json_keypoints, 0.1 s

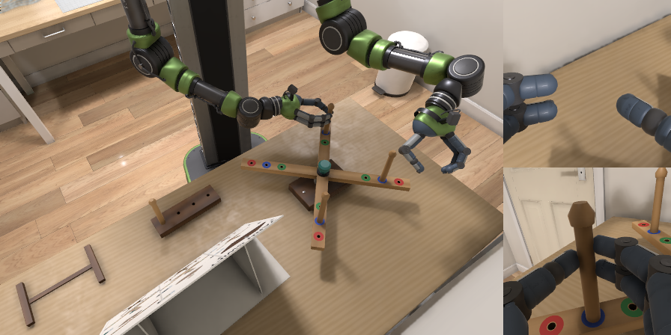R 398 226 142, 63 78 -4, 78 -63 0, 9, tips 0 -14 145, 12 12 146, -12 12 146. L 733 312 230, 76 -31 -57, -37 -93 0, 44, tips 0 31 129, 12 -30 131, -12 -30 131. Base. Camera 1039 -211 874, -58 17 -80, 33 94 -4
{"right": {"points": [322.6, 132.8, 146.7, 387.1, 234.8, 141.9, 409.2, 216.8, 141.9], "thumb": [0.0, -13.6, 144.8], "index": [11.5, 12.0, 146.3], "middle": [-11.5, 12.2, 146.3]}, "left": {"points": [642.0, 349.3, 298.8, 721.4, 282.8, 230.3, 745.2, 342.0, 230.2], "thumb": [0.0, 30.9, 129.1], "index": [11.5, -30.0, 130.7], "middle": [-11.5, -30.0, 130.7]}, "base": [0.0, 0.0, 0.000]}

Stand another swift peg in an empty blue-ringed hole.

{"right": {"points": [321.6, 133.8, 150.1, 390.3, 232.6, 146.2, 405.7, 219.9, 146.0], "thumb": [0.0, -9.6, 143.8], "index": [11.5, 9.0, 145.3], "middle": [-11.5, 8.2, 145.3]}, "left": {"points": [642.3, 349.4, 298.8, 721.7, 282.8, 230.2, 745.6, 342.1, 230.1], "thumb": [0.0, 31.0, 129.1], "index": [11.5, -30.1, 130.6], "middle": [-11.5, -30.3, 130.5]}, "base": [0.1, -0.1, 0.000]}
